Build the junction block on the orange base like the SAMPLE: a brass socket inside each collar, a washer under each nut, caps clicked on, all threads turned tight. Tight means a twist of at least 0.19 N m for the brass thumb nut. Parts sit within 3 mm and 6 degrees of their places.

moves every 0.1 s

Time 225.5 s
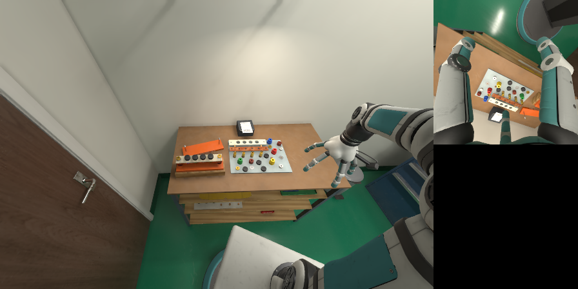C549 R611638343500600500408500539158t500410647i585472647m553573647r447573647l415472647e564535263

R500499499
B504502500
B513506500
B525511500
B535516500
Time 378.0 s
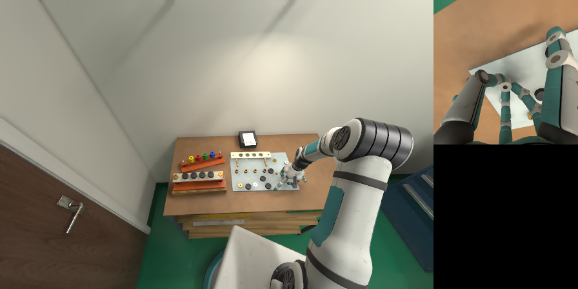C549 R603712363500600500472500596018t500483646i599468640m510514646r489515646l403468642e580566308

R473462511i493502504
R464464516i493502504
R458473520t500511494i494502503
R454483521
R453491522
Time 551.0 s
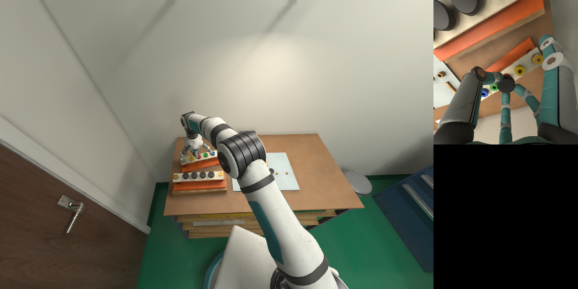C549 R465687394500600499473501596030t500478645i589471645m514519646r486519646l410471645e513583313

R479525509
R489518504t500512494m491490494
R495511501
R499504500
R501501499
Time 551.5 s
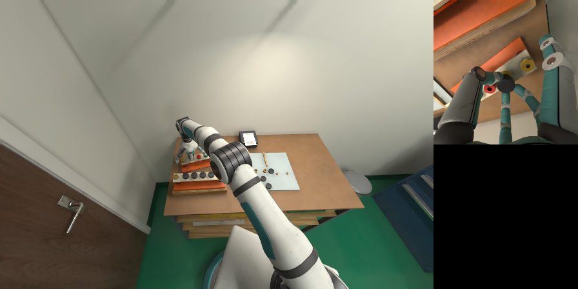C549 R459696397500600500472500596030t500478645i589471645m513519645r486519646l410471645e509595316

hold
R501499498
hold
hold
R501501498
R501504497
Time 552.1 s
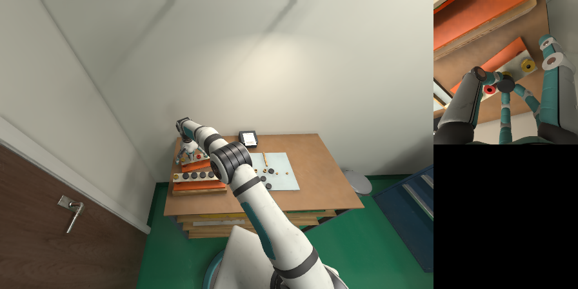C549 R459696397500600500472500596030t500478645i589471645m513519645r486519646l410471645e509595316

R501505497
R501504498
R501503498
R501502498
R500502498
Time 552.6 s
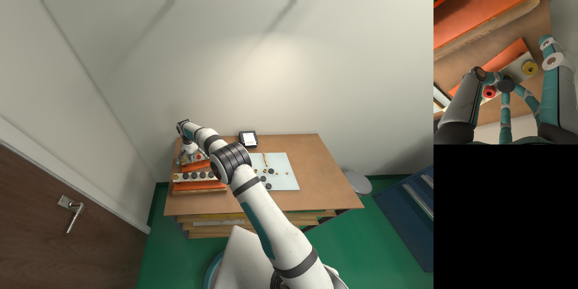C549 R459699397500600500472500596030t500478645i589471645m513519645r486519646l410471645e509596316

R500502498
Rm493490494r509491494
hold
hold
hold
hold
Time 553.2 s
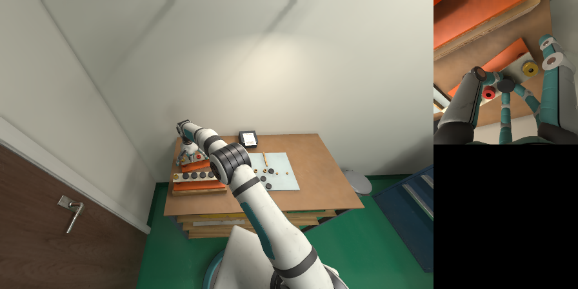C549 R459700396500600500472500596030t500478645i589471645m514519646r486519646l410471645e509597316

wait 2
R501498498t500506497m496495497r504495497
Rt500499500m500499500r500499500
Rm500501500r500501500
R501498498
Rt500499500m500501500r500501500
Rm501500500
R500497498t500495500i502499499m503503500r497504500l498499499
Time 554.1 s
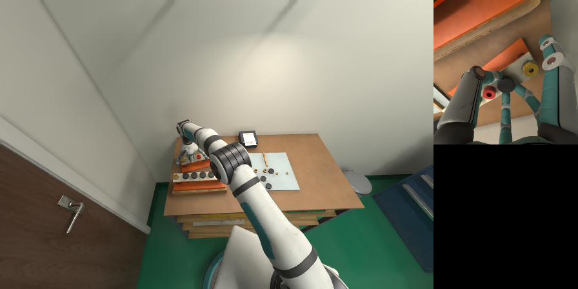C549 R459700396500600500472500596035t500476646i589471645m515521646r485521646l410471645e509596316

R500494498t500490501i512496493m506508500r494508500l488496493
R501489498t500490501i513496492r494508500l484495491
R502484499i513496492m504505500r496505500l485495490
R507475498t500497500i511496492l488496491
R515469495i509497493l495498496
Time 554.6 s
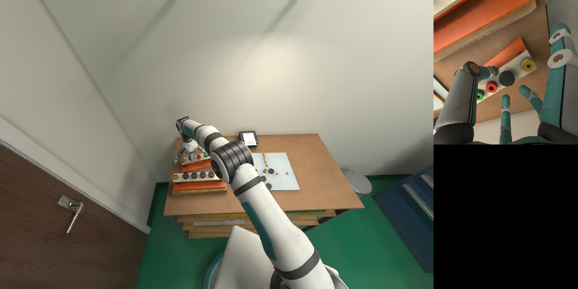C549 R460693396500600500472500596055t500465647i605466636m521529646r479529646l394466635e510591315

R525472492500501500500t500499500i507497494
R535481490500503500500i505498496l496499496
R544490489500504499500
R550496488500504499500i501500499l497499497
R552499487500504500500
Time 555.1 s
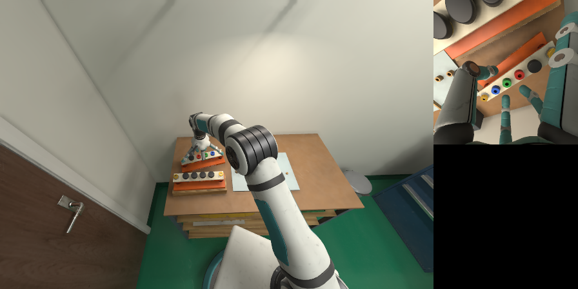C549 R480685392500600500477500597055t500464647i613463629m521529646r479529646l388464630e520573311

R553499486500505500500
R553499486500506500500i503499497
R552499486499507500500
R552499486499508499500
R553498487500508499500
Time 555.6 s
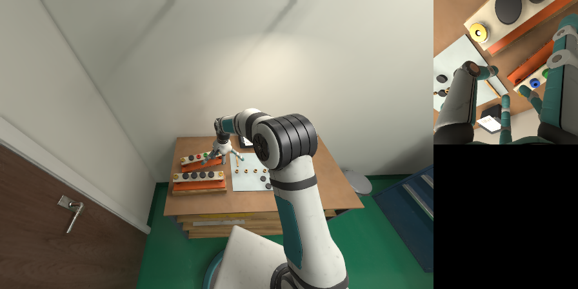C549 R506685385499600500488500599056t500464647i611464630m521529646r479529646l387463629e534561306

R553498487500508500500
R553499486500508500500i502500498
R552501486500507499500
R552503487500507499500
R552509487500506499500i502499498
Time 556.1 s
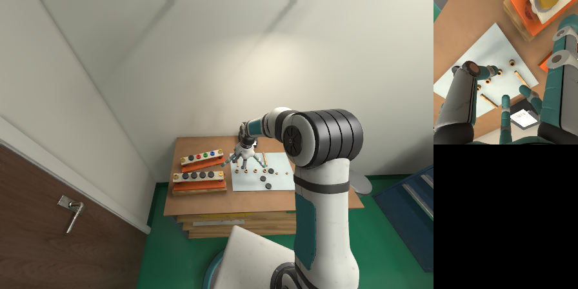C549 R537686378500600500504500600056t500464647i611464631m521529646r479529646l387463629e547554302

R553518487500505500500
R552526487500504500500
R549531487500504499500i501500499
R542533489500503499500
R533534490500502500500
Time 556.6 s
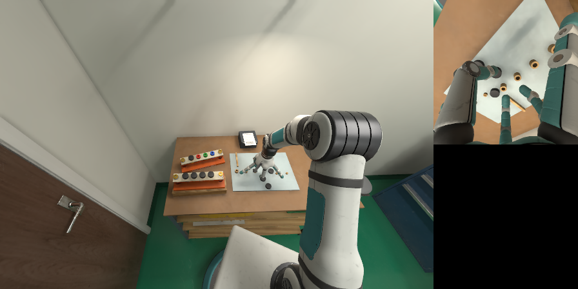C549 R564700372500600500512500599056t500464647i612464630m521529646r479529646l387463629e559559307

R522531493
R512527496500501499500i502499498
R505519498i502499498
R502511499
R501504499i500500499
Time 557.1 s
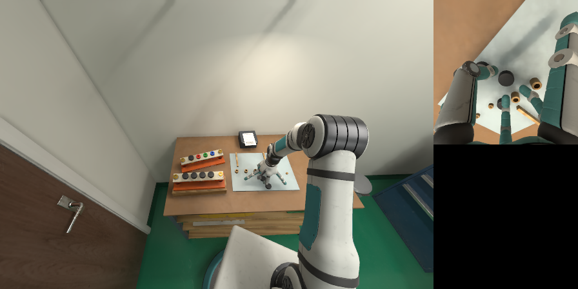C549 R570714370500600500513500599056t500464647i613463629m521529646r479529646l387463629e563566313

hold
hold
hold
Ri500500501
hold
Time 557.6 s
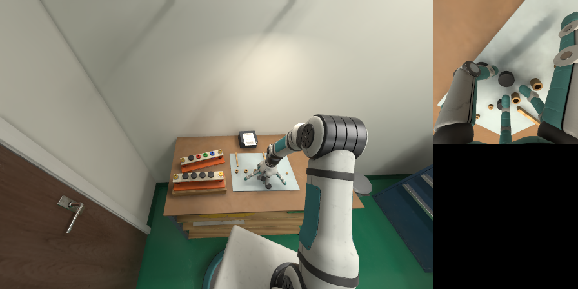C549 R570714370500600500513500599056t500464647i613463629m521529646r479529646l387463629e563567313

R500499500i500500501
hold
hold
hold
R500504499t500504500m498498501r501498501
R500508498t500507500m496495500r503495500
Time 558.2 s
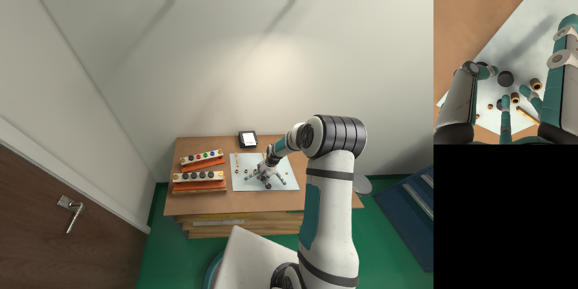C549 R570715371500600500513500599055t500465647i611464631m521529646r479529646l387463629e563567314

R500509498t500510500m494493500r505492500
R501507499t500511500m494491500r507491500
Rt500505500m496494500r506492500
Rt500504500m497496500r503496500
Rt500502499m499499499r501499499
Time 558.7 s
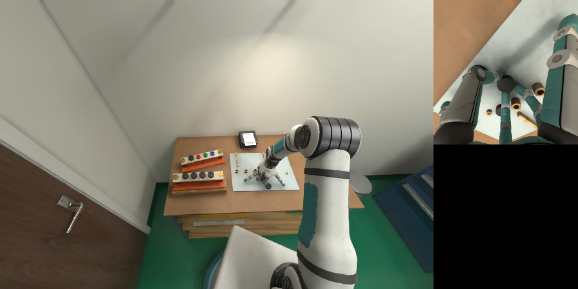C549 R570718370500600500513500599033t500476647i611464631m515520647r486520647l387463629e563570315

Rt500508496i500500499m497496497r503496497l502501502
Rt500513493i497501502m494492495r506492495l506502505
Rt500515492i494502505m492489494r508489494
Rt500512494i494502505m493491495r506490495l506502505
R500498499t500509496i496501503m495492496r505492496l506502505
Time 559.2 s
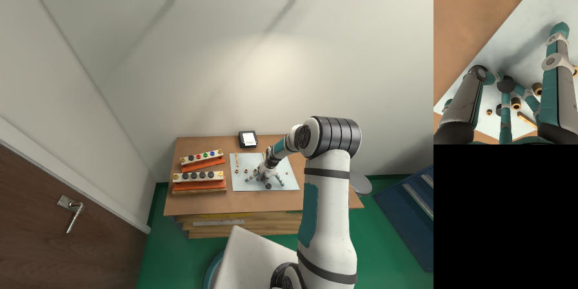C549 R570718370500600500513500599030t500479646i603467638m514519646r486520646l393465634e563570315

R499493499i498501502l506502505
R497485499l506502504
R490473502501499500500m495493496l506502504
R481464505501498500500i499500500l507502504
R469460508500498500500l507502504
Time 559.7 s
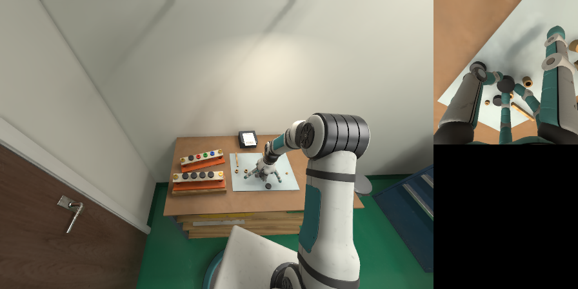C549 R565707372500600501512499599030t500478646i600468640m514519646r486519646l402468641e559563310

R460459511499497500500i498500501m495493497l506502504
R453458513499495501500t500511495i495501503l506502503
R449460514500495501500t500512494i495502503m494492496r507491495l504501502
R448468514500494500500t500513493m493490494r507490494l502500500
R448477514500493500500t500514493i497501501m492489494r508489494l501500500
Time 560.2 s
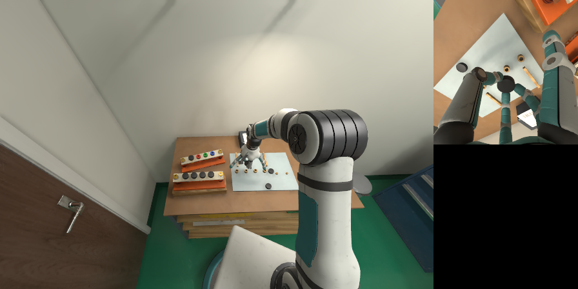C549 R540687379501600500503500600030t500479646i595469643m514519646r486520646l410471645e547556304

R448487515500492501500i497501501r507489494
R448495515500491501500t500512494i497501501m493491495r506490495
R448499514500491501500t500510495i496501502m494492496r506491495l501501501
R448499514500491501500t500509496m495493496r505492496
R448499514501492500500
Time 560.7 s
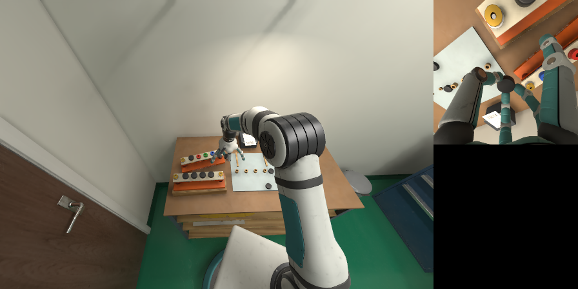C549 R511684388500600499487501599030t500479646i590471645m514519646r486519646l411471645e535562308

R448499514501493500500
R448499514500493501500
R449500514500494501500
R451506513501495501500t500511495r506492496
R455513512501496500500t500510495r506493496
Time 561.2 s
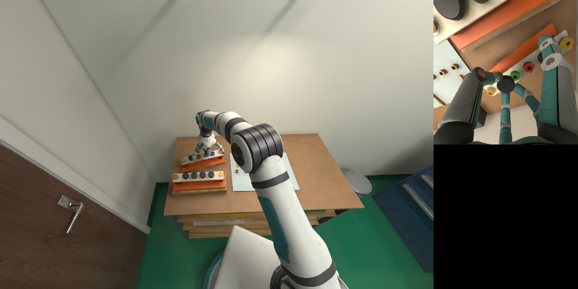C549 R482685396500600500475500597030t500478646i589471645m514519646r486519646l411471646e521576313

R465520509t500511495r506492496
R475523506500498501500t500512494m494491496r507491495
R486518503t500513493m493490495r507490494
R495511501t500509495m495493496r505493496
R499505499
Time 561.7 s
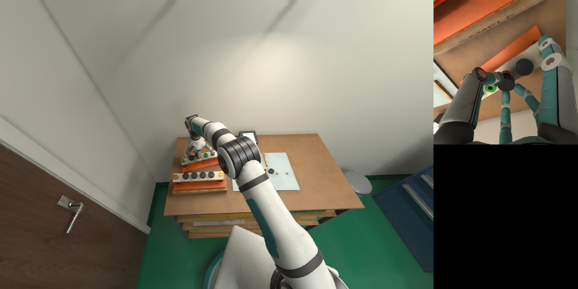C549 R470695400500600499472501596029t500479646i589471646m514519646r486519646l411471646e514591317

hold
R501500499501500500500
R501499499
hold
hold
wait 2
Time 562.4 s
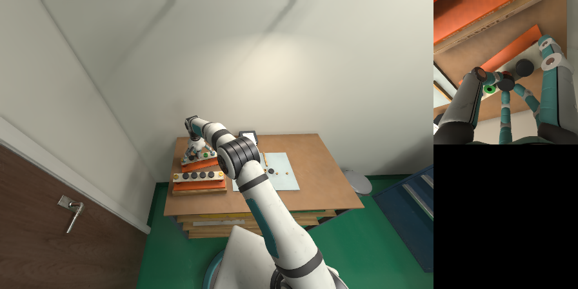C549 R470696400500600500472500596030t500479646i589471646m514519646r486519646l411471646e514591317

R502500500
R503502501
R502503500
R501503499
R501503499
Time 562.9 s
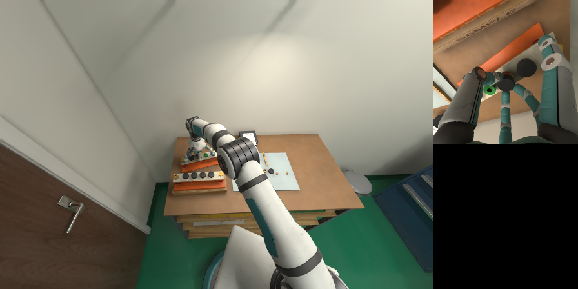C549 R470698401500600500472500596030t500479646i589471646m514519646r486519646l411471646e514592318

R501503499
R500503499t500510495m496492496r505492496
R500504499t500511494m495490495r506491495
Rt500513494m494490495r507490495
R501505498m493489494r507490494
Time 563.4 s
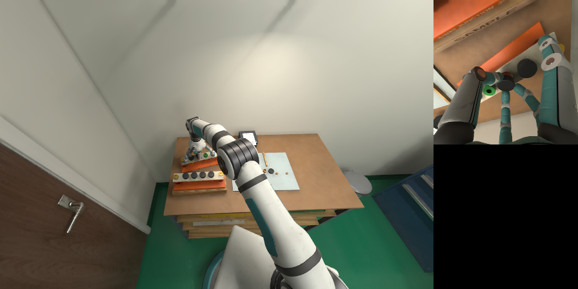C549 R470699401500600500472500596029t500479645i589471646m514519646r486519646l411471646e514594319

hold
hold
hold
R501500498
R501497498
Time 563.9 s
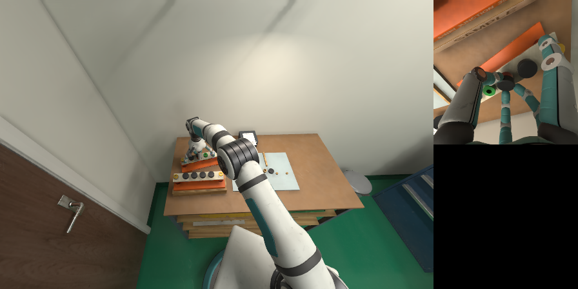C549 R470699401500600500472500596029t500479646i589471646m514519646r487518646l411471646e514593319

R501494498
R501493498
R500494499t500509496m496492496r504494497
Rr503496498
Rm496491496
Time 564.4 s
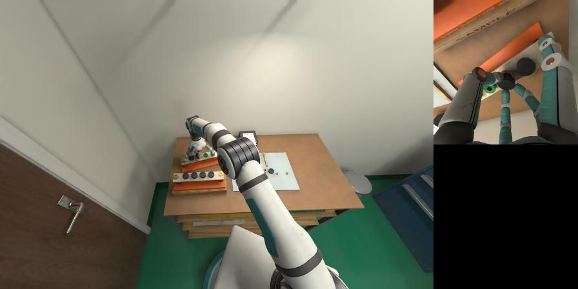C549 R470697401500600500472500596027t500479646i589471646m514520646r488516644l411471646e514592318

Rr502498499
hold
hold
R502499499
R502499500
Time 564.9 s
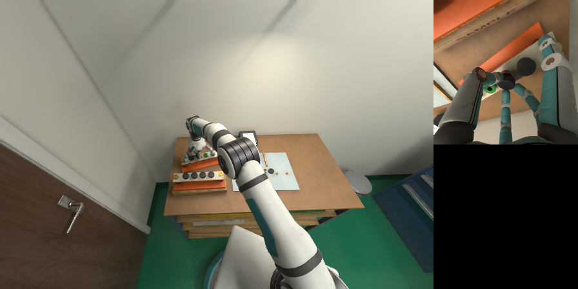C549 R470697401500600500472500596027t500480646i589471646m515520646r488517645l411471646e514592318

R502500500
R501502500m495489495
R501503499
R501503498
R501504498
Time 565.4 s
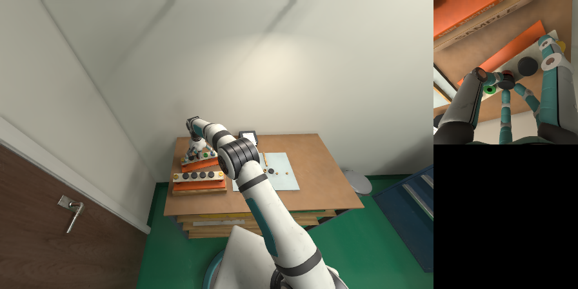C549 R471698401500600500472500596027t500480646i589471646m515520647r489517645l411471646e514593319

R500504498t501509495m494489494
R500503498t501510494m493487493r502497498
R500504498t501511494m493486492r503495498
Rm492485492
Rt501511495
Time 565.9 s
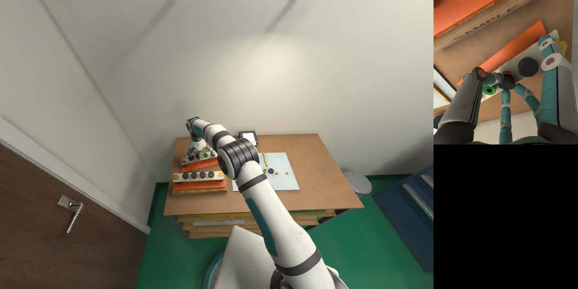C549 R471699402500600500472500596027t500480645i589471646m515520646r489517645l411471646e514594319

Rt501511495r504495497
hold
hold
R500500498
R500497498
R500494498
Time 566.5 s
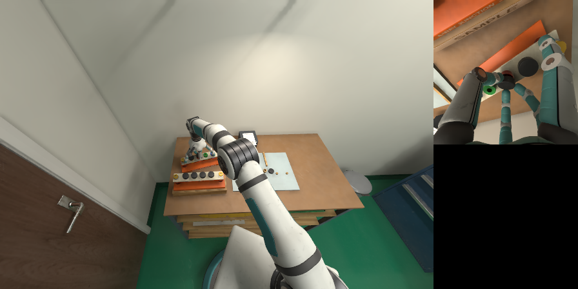C549 R471699402500600500472500596027t500480645i589471646m515519646r489517645l411471646e514594319

R500492498
Rt501508496m494488493r498501501
Rt501508497m493487493r496505503
Rt501508496m493486492
Rt501508496r498503502
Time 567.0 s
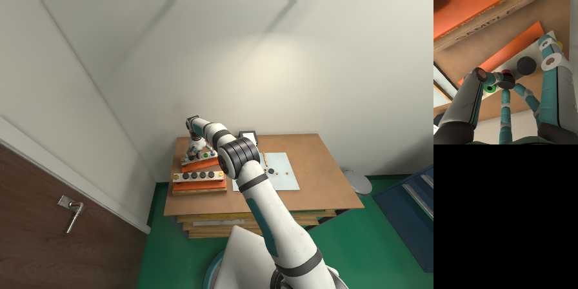C549 R471697401500600500472500596027t500480646i589471646m515519646r488517645l411471646e514592318

Rt501504498m495493496r501498499
hold
hold
Rm498493497r499500500
Rt501507496m497491496r500499499
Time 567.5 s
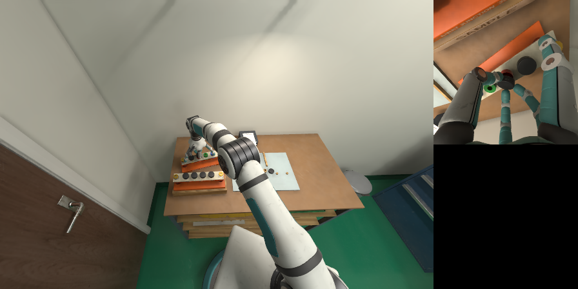C549 R471697401500600500472500596027t500479646i589471646m513519646r488516645l411471646e515592318

R500500498t501509496m497490496r501497499
R500502497t501505498m498493497r499500500
R500504498t501505498m497493497
R501504499t501506497m496492496r501499499
R501503499t501505497m496493496r502499499
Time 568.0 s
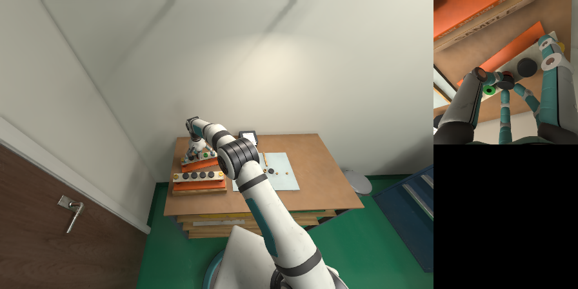C549 R470698401500600500472500596027t500479646i589471646m514519646r487516645l411471646e514593318

R501503498t501506497r500499499
R501503498t501507497m496491496r501498499
R501503498t501508496m495489495r502497498
Rt501510496r504495498
Rt501511495m494487494r505494497
Rt501512494m493486493r505493496
Rt501512494
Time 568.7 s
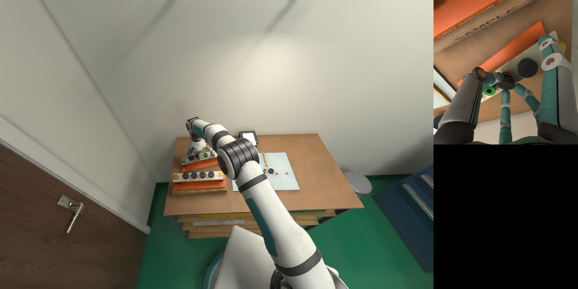C549 R470699401500600500472500596027t500480645i589471646m514519646r488516645l411471646e514594319

R500502498t501512494r505492495
R500499498t501512495m493487493
R501496498
R501493498
R501493499t501509496m494488494r501499500
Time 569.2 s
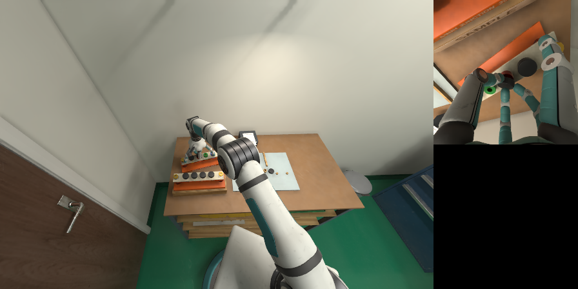C549 R471697401500600500472500596020t500482645i589471646m514519646r492510641l411471646e514593318

Rt501506497r497505504
Rt501507496
Rt501508496r498503502
R500498498t501506497m495491496r501500500
Rt501505498m496493497r501500500
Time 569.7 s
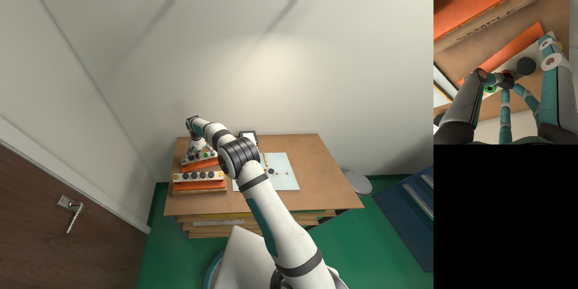C549 R470697401500600500472500596023t500481646i589471646m513518646r489514644l411471646e514592318

hold
hold
R501492499t500505498i501500500m497493497r500501500
R501484498t500504498i502500499l499499499
R504472496i502499499m498494497r499501500l497499498
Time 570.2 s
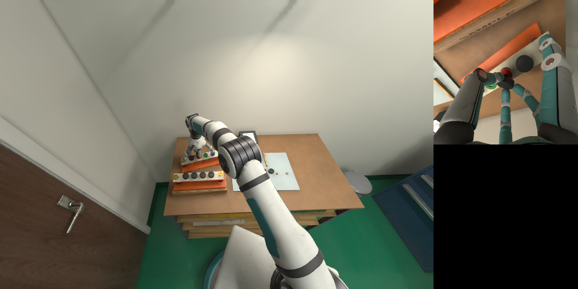C549 R470694401500600501472500596024t500480646i590471645m513519646r490514644l411471646e515590317

R509465494i503499498m498494498l496499498
R518468489500499500500i503499498l496499498
R526477484
R535487479500498500500
R541495475i499500500m497493497r501500500l501500500
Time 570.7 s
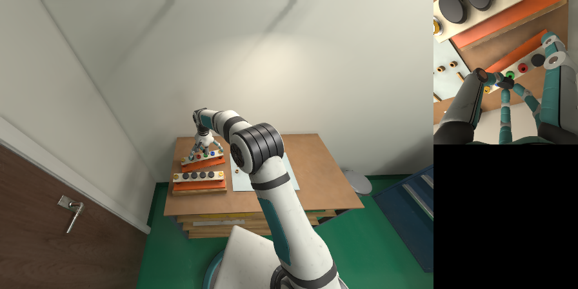C549 R482680395500600501470499595024t500480646i593470643m513519646r489515644l407470643e522572311

R544499473499498500500
R544499474499497500500t500506497i498500501m497492496r501499499l502500501
R544499474500496500500t500505498m497493497r500499500
R544499474500496499500t500504498
R544499473499496499500r500500501
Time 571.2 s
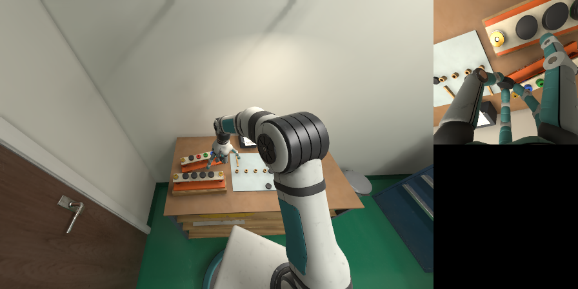C549 R508680380500600500463499593024t500480646i591470644m513518646r490514644l409470644e533557302

R543499474499496500500t500506497
R543502474500497500500t500504498i501500500m498494497r500501500l499500500
R544507474500497499500i502500499l498500499
R543515474i503499498m498495498l497499498
R540524476500498500500i503499498l497499498
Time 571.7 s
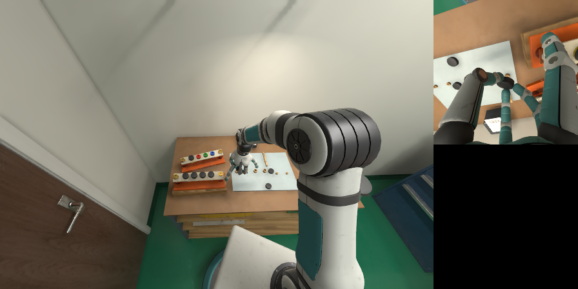C549 R531686366500600500459500591024t500480646i593470643m513518646r490515644l407470643e543550296

R533531480m498494497
R524534485t500505498i501500500l499500500
R514535491i499501501l501500501
R506535495r500499500l502501501
R502532497i498501501l503501501
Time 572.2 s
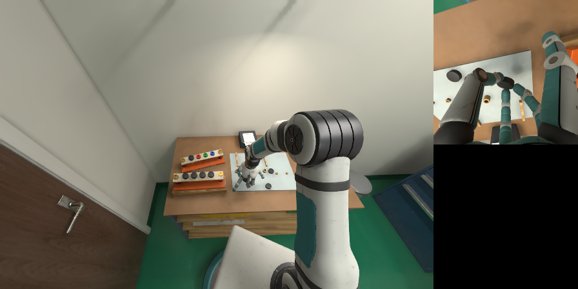C549 R540705361499600500458500591024t500480646i593470643m513518646r490515644l407470643e547556304

R501528498i498501501l502501501
R501520499
R500512499t500504498i499500500
R500507499i501499500m498494498r500501500l499500500
R500505499500499500500i502499499l498499499
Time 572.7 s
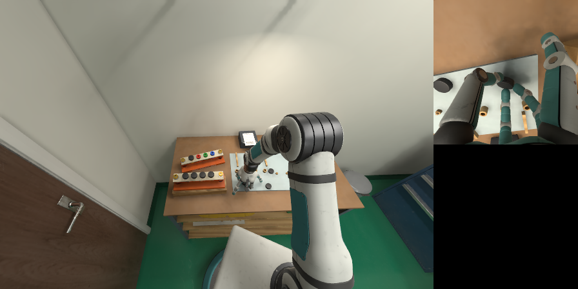C549 R540714361500600500457500591024t500480646i593470643m513519646r490515644l407470644e546562310

R501504499i502499499
R501503499l498499499
Ri502499499
Rt500505498i501500500m497493497r498500501
Rt501507497i498501501m496492496r499499500l502501501
Rt501508496i496501502r501498499l503501502
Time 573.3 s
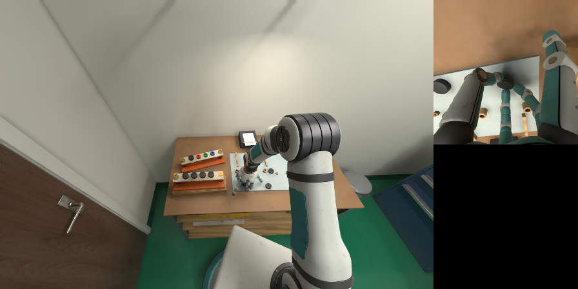C549 R540715361500600500457500590024t500480646i595469643m514518646r489515644l405469642e546563311

Rt500506497i498501501m496493497l502501501
R500499499t500502499i501500500m499498499r500499500l499500500
Rt500499500i503499499m500501500r500501500l498499499
Rt500499500r499501500
Rt500499500m501500500r499502501
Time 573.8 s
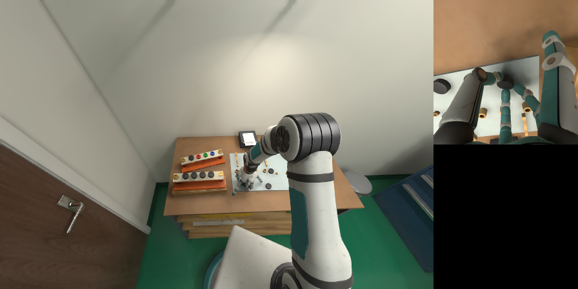C549 R540715361500600500457500590025t500479646i595469643m515519647r490514644l406469643e546563311

R501498498t500499500m501501500
Rt500497500m502503500r498503501
R500498499t500492500i505498496m504505500r495507501l494498496
R500498499t500490500i510497493m504507500r493509501l489497493
Ri513496490m503505500r494508501l488496492
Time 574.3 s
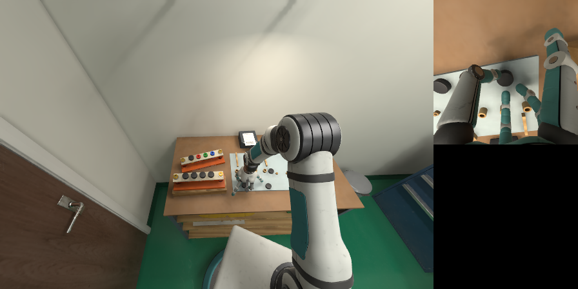C549 R540715361500600500457500590036t500473646i597468641m517522647r486519645l403468641e546563311

Ri512496491r496505501l490497492
Ri508497493m500501500
Ri505498496l496499497
Rl497499497
R501500497i503499497l496499497
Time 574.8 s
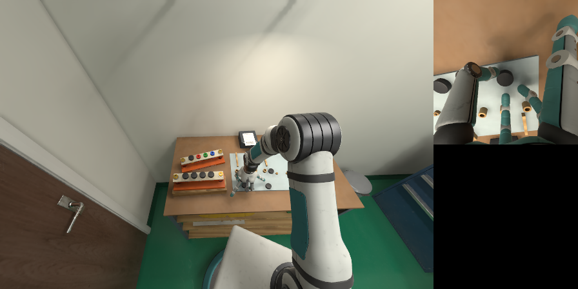C549 R540715361500600500457500590048t500468646i611464631m519526647r481526646l392465633e546563311

R501502495l496499496
R501504496
R501506498
R501506499
R500504499
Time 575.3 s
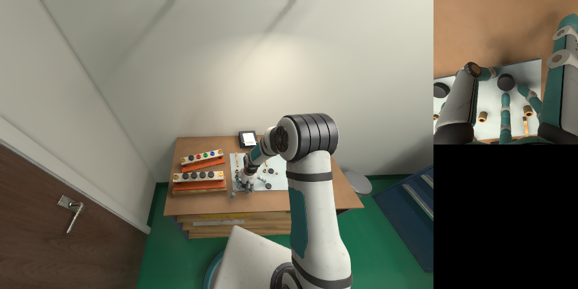C549 R541717360500600500457500590048t500468646i611464631m519526647r481526646l388464630e546565312

R500502499
hold
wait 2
Rt500503500m498497500r501498500
Rt500507500m496494500r503495500
Rt500510500m494492500r505493500
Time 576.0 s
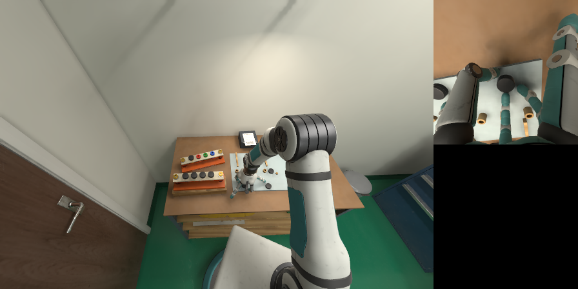C549 R540718360500600500457500590043t500471646i611464631m518524647r482524646l388464629e546565312

Rt500501499i501500499m499498499r501499500
Rt500506497i500501500m496494497r504495498l502500502
Rt500511495i497501502m493491495r506492496l505501504
Rt500515493i495502504m492488494r508489494l506502505
Rt500513494i495501504l506502505
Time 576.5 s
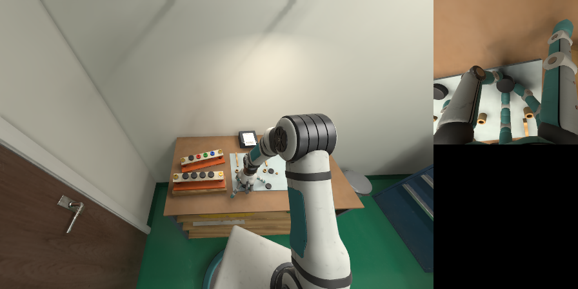C549 R540718360500600500457500590030t500478645i605466636m513518645r486519645l392465633e546565312

R501496498i496501503m493490495l506502505
R501490498m493491495l506502505
R500480499i499500501l506502504
R500470499l506502504
R500464499l507502504
